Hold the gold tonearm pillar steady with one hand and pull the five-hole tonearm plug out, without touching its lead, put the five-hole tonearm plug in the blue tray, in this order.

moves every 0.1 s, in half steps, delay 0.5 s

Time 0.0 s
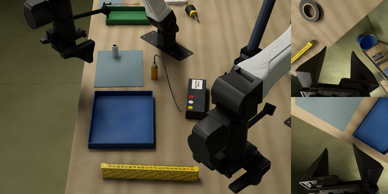C538 R455695540502600502568500427075 L556697431501600502568500427075

hold
R506504502501504498500 L497500508500504500500
R513510505500508494493 L492500521499510497495
R527518508501514485500 L487500536499518496500
R537524509502520482495 L482498551500526494495
R543528509503526480500 L481496559498532493500
R549530511503528475495 L481494563496536492496
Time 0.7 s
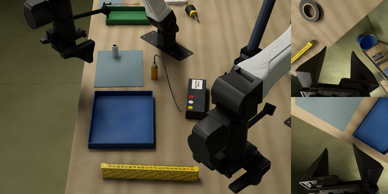C538 R456695540503600502567500426075 L556697431501600502567500426075

R553528513503530475500 L482494566496538492500
R553524513505530474494 L487496565496540492496
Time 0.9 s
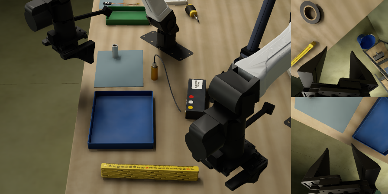C538 R458697540508600502564497423068 L555698435503600502563499423070

R553520511507530475500 L491496565496540492500
R553518511507530475495 L495494562495540492495
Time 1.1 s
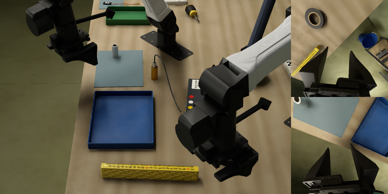C538 R461699541513599503559495420063 L553698439505600502557498418065

R555518512509530476500 L496494558495540492500
R553516511509532476495 L499496555495540492496
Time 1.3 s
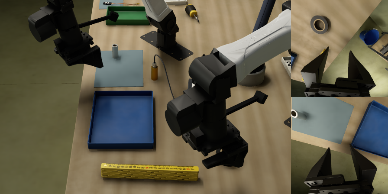C538 R466702542522598502550491414058 L551697445508600500546496411061

R552512510509532476500 L500496553494540494500
R550510510511530476496 L500496553494540494495
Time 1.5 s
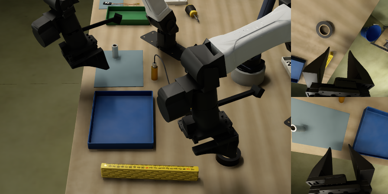C538 R472705544531595502540489409052 L549697452510599497534494406057

R546508508511528476500 L499496551496540494500
R544504508510528478500 L500498547493540495495
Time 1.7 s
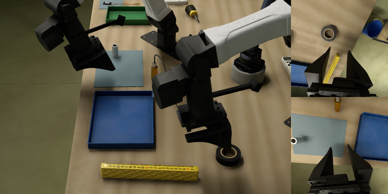C538 R477707545539592501530489405047 L548697458513599494521492402052

R537502505509524482500 L501498545493540495500
R528502504507518488500 L499498542493540495496
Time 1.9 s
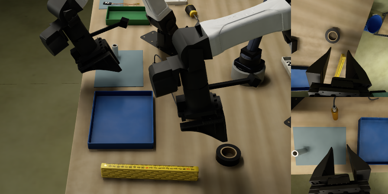C538 R484709546549587499515491402042 L548697465515598490503489401048

R516500502505510493500 L498498542493538495500
R509500503501506496497 L498498540492540497495
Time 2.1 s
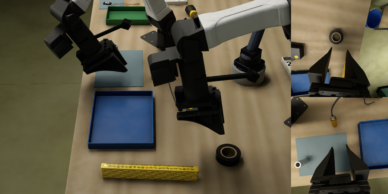C538 R488710547556583498505494400038 L548696470515598486490488401043

R502500501501504498497 L498496540492540497500
L497496537492540497497
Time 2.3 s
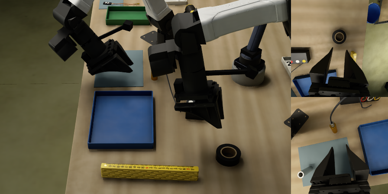C538 R492710548561579496496498400038 L548696475515597482476486404038

L496498535492536497500
L497498531494532498500
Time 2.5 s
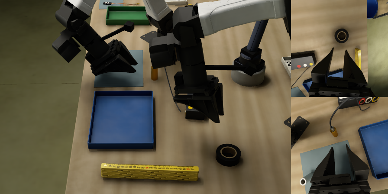C538 R494710548563577495493500400038 L547696479514597478463485408034

L497498525494526500500
L498498518496520501500
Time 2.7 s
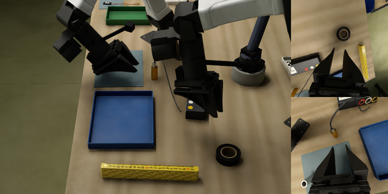C538 R495710549564577494492500400035 L547696483512596475454483413029

L498498510498514499500
L499498504500506500497
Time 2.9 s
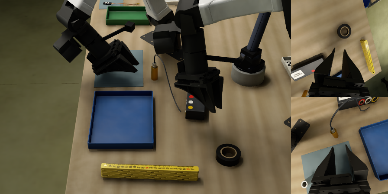C538 R495710549564577495491500400035 L547696486510595471442482420026

L500498500499502502497
hold
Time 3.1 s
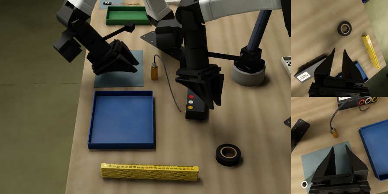C538 R495710549564577495491500400035 L546696490507594468433481428026

L500498500
hold
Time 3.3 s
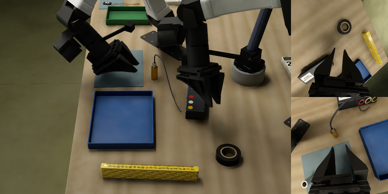C538 R495710549564577495491500400035 L546696491507594467430481432026

hold
R512506502500498500500 L499498508498506499500
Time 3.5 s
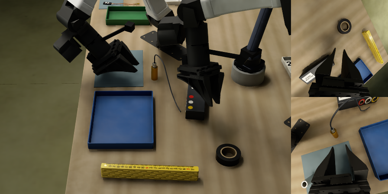C538 R495710549564577495491500400035 L546696491506594467429481432023

R526514505 L498500516496514499500
R536520507503496499500 L499502527494522498500
R540522506 L498504533492528497500
R541522504502496501500 L499506538489532494500
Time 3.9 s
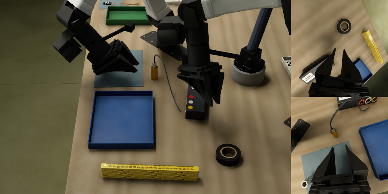C538 R495710549564577495491500400035 L546696491506594467429480432023

R539516504 L498508540489536494500
R534510500 L496508541489538496500
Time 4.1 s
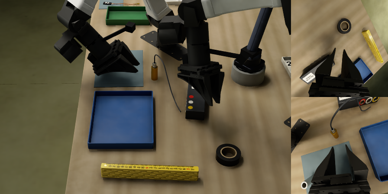C538 R496711549564577495492500400035 L546696492506594466428480434023

R528506499 L493506542489538496500
R518504498 L489508541489538496500
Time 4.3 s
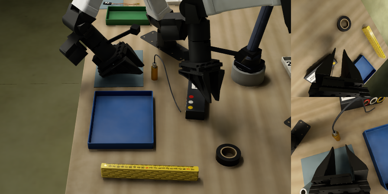C538 R501714550564576497494502400035 L546696496502593463421479443023

R509502499498500499477 L488508540490538498500
R504500499 L486508539490538498500
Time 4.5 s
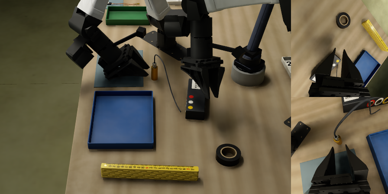C538 R504716550564576498495502400035 L546697499500592461416479450023

L485508541490538498500
L485510541489538500500
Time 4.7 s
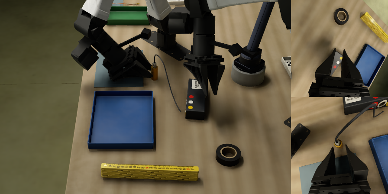C538 R507716550564577499495502400035 L545697503496591458410478462023

L482510543489538500500
L481510542487538500500
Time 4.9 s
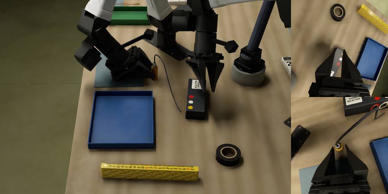C538 R508717550564577498495502400033 L544698508492589455405479475023

R503498499500500500490 L479510541487538500500
R501492496 L476510542489538502500
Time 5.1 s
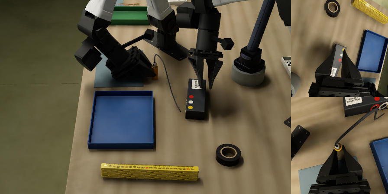C538 R509717550564576498495502400019 L543698512486588454403478488023

R501486492 L474508544489536502500
R502480482 L471508545486536503500
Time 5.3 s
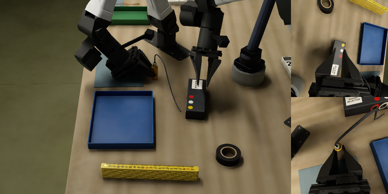C538 R509717550564576498495502400019 L540699517478586453403478505023

R502478471 L468508546486538503500
R503482463 L467506545486538503500
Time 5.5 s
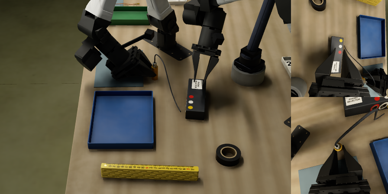C538 R509717550564576498495502400019 L539700520474584453404478515023

R504490459 L467504545483536505500
R506502466 L465504545483534506500
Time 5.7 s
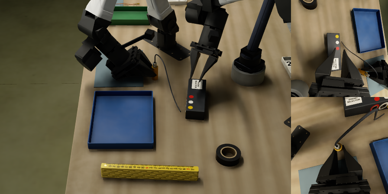C538 R509717550564577498495502400019 L536700524467582454407478528023

R505512474 L462502546481534506500
R503512486 L461500543481534506500
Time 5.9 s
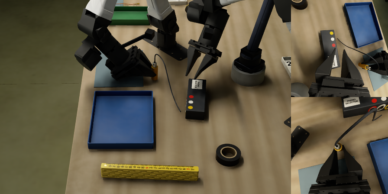C538 R509715548564577499496502400019 L533701528460580454411479540023

R503508492 L460498541480532508500
L462496535482526508500
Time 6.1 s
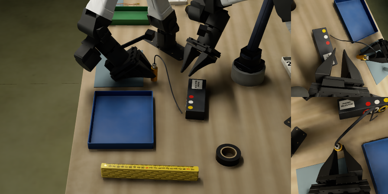C538 R508714543563578498496501400019 L529701534452576457419480555023

L467496526485520507500
L479498518488514504500
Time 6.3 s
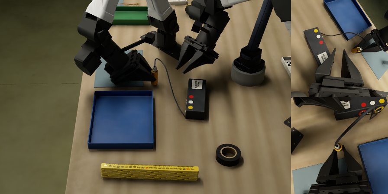C538 R509716541563577499496502400019 L525701538445572458426482565023

L488498515492510504500
hold
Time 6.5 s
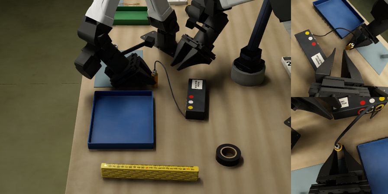C538 R509717540564577499496502400019 L522701541441569459432484572023

hold
hold
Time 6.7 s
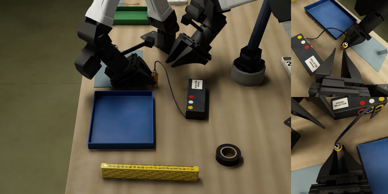C538 R509717540564577498495502400019 L518700545435564460440487579023

L492514497494500504500
L485524495492500510500
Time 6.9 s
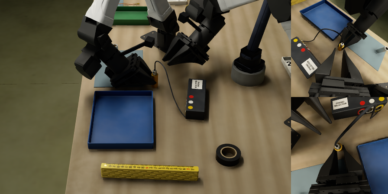C538 R509717540564577498495502400019 L517700546433563461442489581023

L477530494491500512500
L469528491493500512500
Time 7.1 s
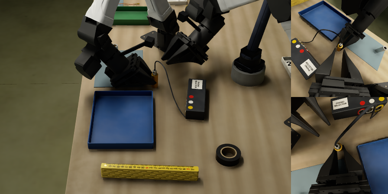C538 R509717540564577498495502400019 L516699546432562462443488582023

L464522487495500509500
L469516485
L479510486
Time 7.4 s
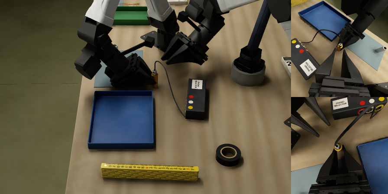C538 R509717540564577498495502400019 L515700546431560460443489582023

L488508491
hold
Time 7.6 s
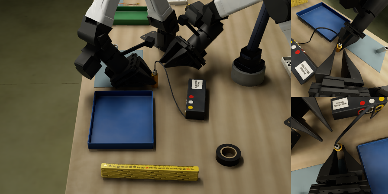C538 R509717540564577498495502400019 L514703546429557459444489582023

hold
hold
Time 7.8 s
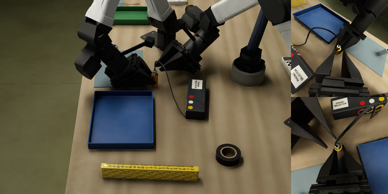C538 R509717540564577498495502400019 L509705544427554458444488582023

L498504493
L498500489501500498484
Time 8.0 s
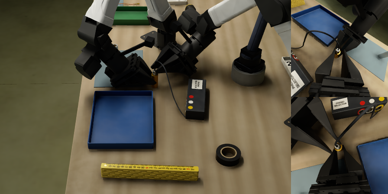C538 R509717540564577498495502400019 L507705543426553458444487582023

L500498489
L499496496
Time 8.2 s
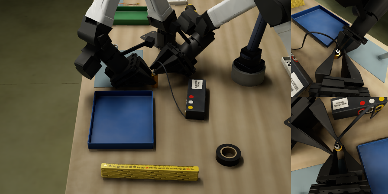C538 R509717540564577498495502400019 L507705543426553458444488582023

hold
R501502496500500500500 L499494497499500502500
R499506497501500503500 L499484497501500504500
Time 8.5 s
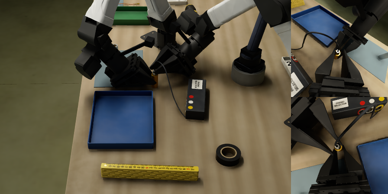C538 R509717540564577498495502400019 L507705542426553458444488582023

R496512501501498504500 L497472497501498509500
R493516502 L493462495500496511500
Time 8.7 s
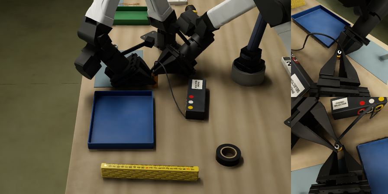C538 R509717540564577498495502400019 L507705541427554458444488582011

R493520502502496507500 L491454495501496515500
R492524504501494509500 L492446497500496517500
R488526504502494511500 L492438497501494522500
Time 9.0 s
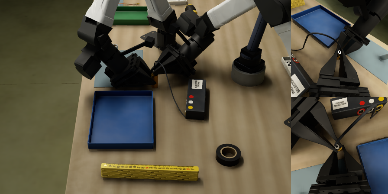C538 R509717540564577498495502400019 L507705541427553458445488582011

R485530505 L490428492502492524500
R485532505502494513500 L490420492501492526500
R483536506503494516500 L491414495501492528500
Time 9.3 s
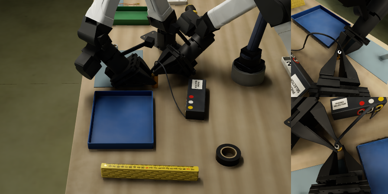C538 R509717540564577499495502400019 L507705541426553458445488582011

R480538508 L491406490501490532500
R480542508504492518500 L493400491502490535500
R479544510 L490396488502488537500
L492414493
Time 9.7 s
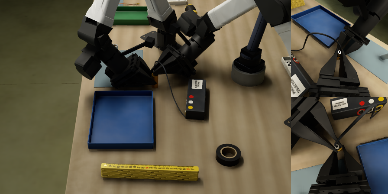C538 R509717540564577499495502400019 L507705541426553458444488582011

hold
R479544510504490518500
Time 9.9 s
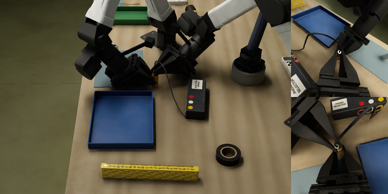C538 R509717540564577499495502400019 L507704541426553458444488582011

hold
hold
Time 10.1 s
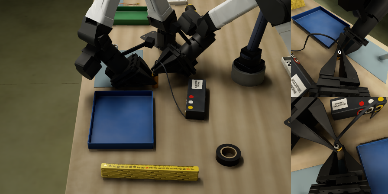C538 R509718540563577499495502400019 L507699540424548457444484581012

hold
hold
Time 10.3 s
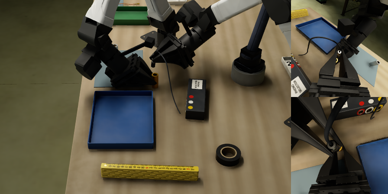C538 R509718540563577499495502400019 L506692540421543455443479580012

hold
hold
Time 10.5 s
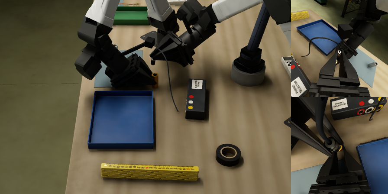C538 R509717540564577499495503400019 L506692540421542455443479580011

R485532505502494513500 L510496484501496503500
R492518504499496508500 L522498470506494500500
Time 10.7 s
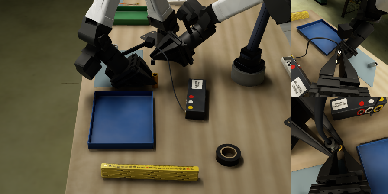C538 R509717540564577499495503400019 L506692540421542455443479580011

R496510499499498504500 L529500449517492495500
R501502498499500502500 L526500435524490492500
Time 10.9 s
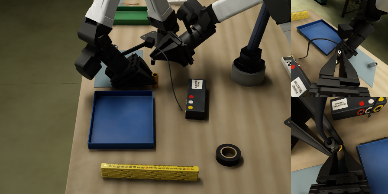C538 R509717540564577499495503400019 L506692540421542455443479580011

R499496502500500500500 L511500428531486492500
R500490506 L496504430534484489500
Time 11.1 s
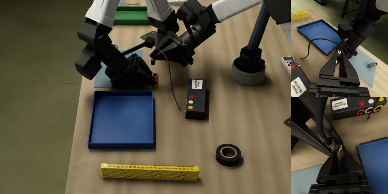C538 R509717540564577499495503400019 L506692540421542455443479580011

R502484518 L482504434535484487500
R501482528 L474502437535484487500
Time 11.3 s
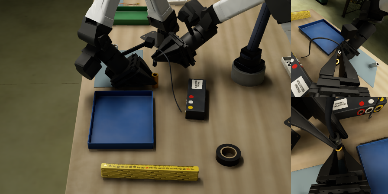C538 R509717540564577499495502400019 L509692536422544455442477578011

R500486536 L470500447536482490500
R502494541 L471500456535482491500
